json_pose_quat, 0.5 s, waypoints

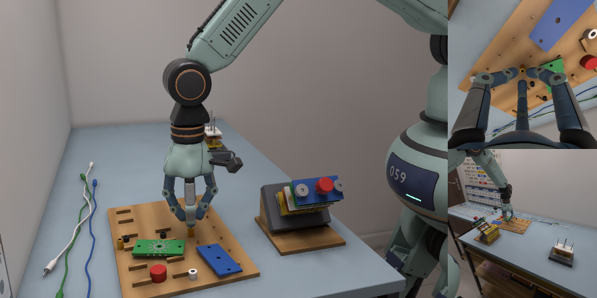R 585 3 54, 0 0 -100, 94 34 0, 17, tips 0 -17 147, 14 8 146, -14 8 146. Base. Camera 708 654 405, -26 -91 -32, -96 28 0
{"arm": {"position": [0.585, 0.003, 0.054], "rotation": [0.003, -0.576, -0.817, 0.000], "gripper": 0.017, "thumb": [0.000, -0.017, 0.147], "index": [0.014, 0.008, 0.146], "middle": [-0.014, 0.008, 0.146]}, "base": [0.000, 0.000, 0.000]}

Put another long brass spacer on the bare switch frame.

{"arm": {"position": [0.586, 0.003, 0.029], "gripper": 0.018, "index": [0.015, 0.009, 0.147], "middle": [-0.014, 0.008, 0.147]}}
